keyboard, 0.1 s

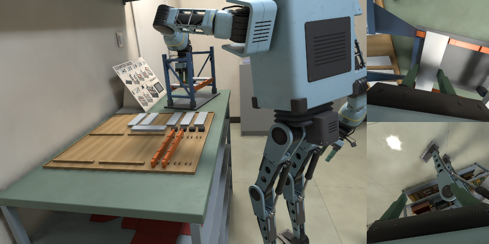R 720 758 1223, -54 83 -9, -18 -22 -96, 110. L -25 297 1367, -8 99 -11, 51 13 85, 47. Base. Camera 1271, -4 36 93, 99 10 0

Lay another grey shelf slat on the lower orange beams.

L> z11
